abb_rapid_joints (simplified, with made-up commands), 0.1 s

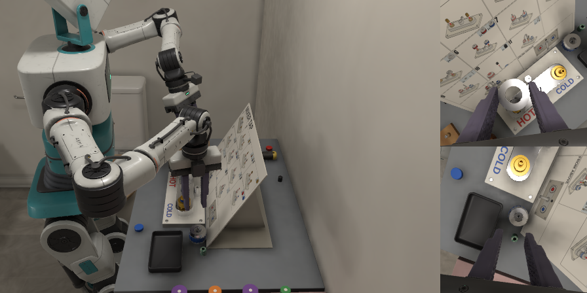R joints 86 76 -86 127 90 -91 -44, 351 -320 149, 0 0 -100, 100 8 0, 36. L joints 105 9 -95 109 -94 73 -120, 392 -84 210, 25 -22 -94, -66 -75 0, 49. Torso joints 381. Base. Camera 222 -1113 840, 20 82 -53, 98 -22 3
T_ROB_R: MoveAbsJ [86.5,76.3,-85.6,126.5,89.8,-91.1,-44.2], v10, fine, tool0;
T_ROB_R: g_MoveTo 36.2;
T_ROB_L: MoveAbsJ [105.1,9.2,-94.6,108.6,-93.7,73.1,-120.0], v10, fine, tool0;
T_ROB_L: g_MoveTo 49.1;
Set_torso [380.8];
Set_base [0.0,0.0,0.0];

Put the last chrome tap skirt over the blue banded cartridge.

T_ROB_R: MoveAbsJ [86.5,76.4,-85.6,126.5,89.8,-91.1,-44.2], v10, fine, tool0;
T_ROB_L: MoveAbsJ [103.9,2.2,-94.3,106.7,-95.0,71.9,-119.6], v400, fine, tool0;
T_ROB_L: g_MoveTo 43.3;
